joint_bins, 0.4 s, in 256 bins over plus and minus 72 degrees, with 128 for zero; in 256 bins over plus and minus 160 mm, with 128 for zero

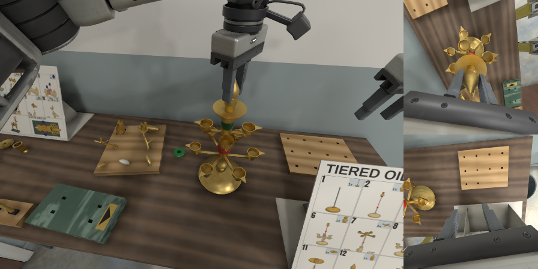R joints 120 65 -107 103 -80 88 28, 452 -319 312, 17 3 -98, 15 -99 0, 48. L joints 108 9 -88 78 -74 98 -51, 448 -11 340, 1 0 -100, -85 52 -1, 31. Torso joints 456. Base. Head 8 45. Camera 120 11 531, 70 10 -71, 14 -99 0

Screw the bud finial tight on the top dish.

128 128 128 128 128 128 128 111 125 128 133 128 124 132 49 0 127 128 128 128 128 128
